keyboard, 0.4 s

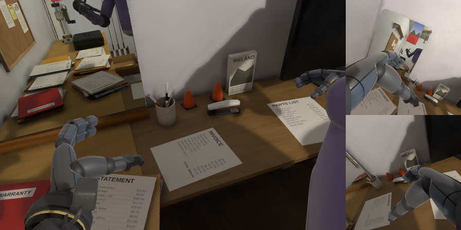R 379 410 617, -87 49 -5, 2 15 99, 83, tips 17 -11 104, 26 92 107, 7 92 107. L -115 248 257, 51 34 79, 78 20 -59, 83, tips 17 11 104, 26 -92 107, 7 -92 107. Camera 668, -5 61 79, 100 8 0

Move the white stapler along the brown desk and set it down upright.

R> a6 r1 w5 q2 j1 L> d1 f1 w1 k2
